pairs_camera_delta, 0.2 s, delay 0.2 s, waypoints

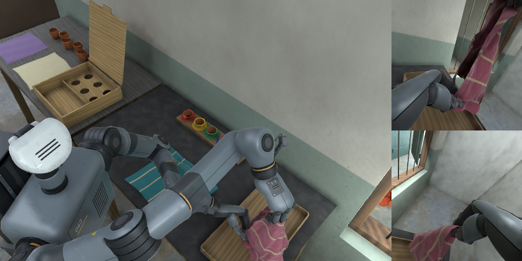R 218 219 868, 4 66 75, 48 65 -59, 0, tips 17 42 124, 24 53 126, 6 48 125, -13 47 121. L 165 345 1052, 41 91 0, -85 38 -37, 0, tips 16 -41 125, 24 -53 125, 6 -50 126, -13 -48 121. Base. Camera 1945, 0 -68 -73

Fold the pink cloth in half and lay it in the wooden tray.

R: position x=-1 y=+0 z=+0 rotation rx=+0.0 ry=+0.1 rz=-0.4 thumb thumb_x=+3 thumb_y=+23 thumb_z=-10 index index_x=-1 index_y=-17 index_z=-7 middle middle_x=+0 middle_y=-6 middle_z=-4 ring ring_x=-1 ring_y=+1 ring_z=+0 | L: position x=+0 y=+0 z=+0 rotation rx=-0.1 ry=+0.2 rz=+0.0 thumb thumb_x=+3 thumb_y=-26 thumb_z=-11 index index_x=-1 index_y=+15 index_z=-6 middle middle_x=+0 middle_y=+9 middle_z=-4 ring ring_x=+0 ring_y=+0 ring_z=+0 | base forward=+0 left=+0 turn_left=+0.0
